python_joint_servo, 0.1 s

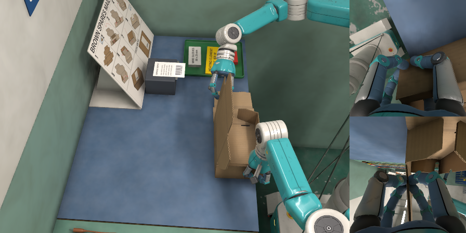R joints 64 52 -61 80 126 -51 -115, 556 -127 892, 9 82 -57, -73 44 52, 3, tips 0 -8 117, 8 0 117, 0 8 117, -10 0 117. L joints 68 36 -67 101 74 -91 -82, 430 109 803, 0 0 -100, 92 38 0, 20, tips 0 15 117, 7 0 114, 0 -18 119, -13 0 116. Torso joints 380. Base. Camera 641 736 1821, 5 -64 -77, -100 -7 0
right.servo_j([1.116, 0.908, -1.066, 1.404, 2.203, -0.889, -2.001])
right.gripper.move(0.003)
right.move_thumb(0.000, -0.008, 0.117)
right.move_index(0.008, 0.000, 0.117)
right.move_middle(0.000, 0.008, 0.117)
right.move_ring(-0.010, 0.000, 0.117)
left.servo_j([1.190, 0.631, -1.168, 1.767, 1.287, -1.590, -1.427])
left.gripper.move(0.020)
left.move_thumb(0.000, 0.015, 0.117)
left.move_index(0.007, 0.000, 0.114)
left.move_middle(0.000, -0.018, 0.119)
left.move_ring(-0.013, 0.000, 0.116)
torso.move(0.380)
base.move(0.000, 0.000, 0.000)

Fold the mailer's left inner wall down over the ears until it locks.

right.servo_j([1.130, 0.884, -1.069, 1.363, 2.215, -0.924, -2.000])
right.gripper.move(0.000)
right.move_thumb(0.000, 0.004, 0.108)
right.move_index(-0.012, 0.000, 0.101)
right.move_middle(0.000, -0.012, 0.101)
right.move_ring(0.012, 0.000, 0.100)
left.servo_j([1.194, 0.628, -1.167, 1.765, 1.287, -1.590, -1.429])
left.gripper.move(0.005)
left.move_thumb(0.000, 0.003, 0.110)
left.move_index(-0.004, 0.000, 0.106)
left.move_middle(0.000, 0.007, 0.102)
left.move_ring(0.002, 0.000, 0.106)
